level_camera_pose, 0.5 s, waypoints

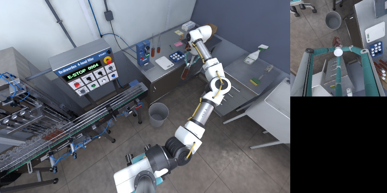R 375 698 734, 4 99 10, 30 -11 95, 25, tips 0 -20 198, 15 9 198, -17 10 199. Base. Camera 1999, 0 86 51, 100 0 0
R594674434504599510530489595025t500500500i500500500m500500500 B500500500

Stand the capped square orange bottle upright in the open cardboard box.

R594675434503599510530490595022t500528490i468477482m535476481 B504444508
